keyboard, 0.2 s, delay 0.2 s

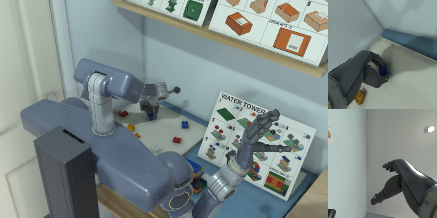R 317 699 883, 91 -42 -7, -40 -90 16, 96, tips 15 -12 123, 21 106 124, 4 106 125, -13 107 122, -28 104 102. L -50 1203 1644, 0 100 -1, 47 0 -88, 25, tips 15 -28 124, 24 -68 125, 6 -68 125, -10 -41 61, -21 -40 55. Base. Camera 1229, 0 58 82, 100 -1 0

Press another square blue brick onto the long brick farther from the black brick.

L> d9 r25 s27 e6 x15 ring 0 0 -1 little 0 -1 -1
